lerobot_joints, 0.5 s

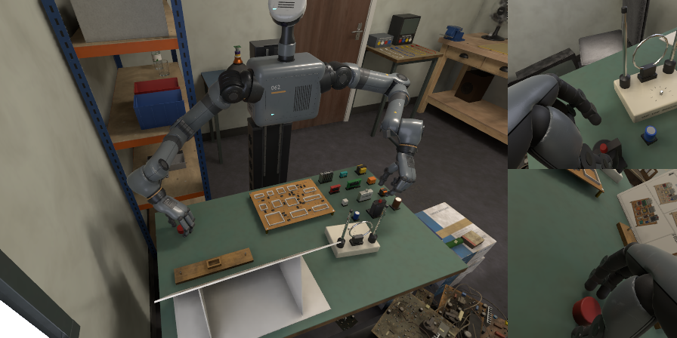R joints -21 45 29 106 84 -84 -69, 377 -502 22, 8 -4 -100, 57 82 2, 45, tips 17 16 123, 26 77 125, 6 78 125, -15 78 121. L joints 6 78 -19 129 66 -49 51, 505 230 125, -10 -40 -91, -99 8 8, 22, tips 17 -20 124, 26 -72 125, 6 -44 75, -13 -40 67. Torso joints 690. Base. Camera 1051 -419 797, -74 21 -63, 28 96 -1
{"right_j1.pos": -20.6, "right_j2.pos": 44.6, "right_j3.pos": 29.0, "right_j4.pos": 105.8, "right_j5.pos": 83.8, "right_j6.pos": -83.6, "right_j7.pos": -68.9, "right_grip.pos": 47, "right_thumb_x.pos": 16.7, "right_thumb_y.pos": 16.1, "right_thumb_z.pos": 123.3, "right_index_x.pos": 26.3, "right_index_y.pos": 77.5, "right_index_z.pos": 124.7, "right_middle_x.pos": 5.6, "right_middle_y.pos": 78.0, "right_middle_z.pos": 124.7, "right_ring_x.pos": -15.4, "right_ring_y.pos": 78.0, "right_ring_z.pos": 121.3, "left_j1.pos": 5.8, "left_j2.pos": 78.4, "left_j3.pos": -18.6, "left_j4.pos": 129.5, "left_j5.pos": 65.9, "left_j6.pos": -48.8, "left_j7.pos": 51.3, "left_grip.pos": 22, "left_thumb_x.pos": 16.7, "left_thumb_y.pos": -20.0, "left_thumb_z.pos": 123.6, "left_index_x.pos": 25.8, "left_index_y.pos": -72.4, "left_index_z.pos": 125.2, "left_middle_x.pos": 5.6, "left_middle_y.pos": -43.8, "left_middle_z.pos": 74.9, "left_ring_x.pos": -13.1, "left_ring_y.pos": -40.4, "left_ring_z.pos": 66.5, "t1.pos": 690.5, "forward.pos": 0.0, "left.pos": 0.0, "turn_left.pos": 0.0}

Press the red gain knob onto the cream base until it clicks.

{"right_j1.pos": -20.4, "right_j2.pos": 44.5, "right_j3.pos": 28.7, "right_j4.pos": 105.5, "right_j5.pos": 83.6, "right_j6.pos": -83.4, "right_j7.pos": -69.0, "right_grip.pos": 19, "right_thumb_x.pos": 16.6, "right_thumb_y.pos": 29.8, "right_thumb_z.pos": 123.7, "right_index_x.pos": 25.1, "right_index_y.pos": 62.8, "right_index_z.pos": 124.8, "right_middle_x.pos": 5.6, "right_middle_y.pos": 63.1, "right_middle_z.pos": 124.7, "right_ring_x.pos": -14.1, "right_ring_y.pos": 61.6, "right_ring_z.pos": 121.4, "left_j1.pos": 5.8, "left_j2.pos": 78.4, "left_j3.pos": -18.6, "left_j4.pos": 129.5, "left_j5.pos": 65.9, "left_j6.pos": -48.8, "left_j7.pos": 51.3, "left_grip.pos": 23, "left_thumb_x.pos": 16.6, "left_thumb_y.pos": -19.3, "left_thumb_z.pos": 123.7, "left_index_x.pos": 25.8, "left_index_y.pos": -72.5, "left_index_z.pos": 125.2, "left_middle_x.pos": 5.6, "left_middle_y.pos": -43.8, "left_middle_z.pos": 75.0, "left_ring_x.pos": -13.2, "left_ring_y.pos": -40.4, "left_ring_z.pos": 66.6, "t1.pos": 690.4, "forward.pos": 0.0, "left.pos": 0.0, "turn_left.pos": 0.0}
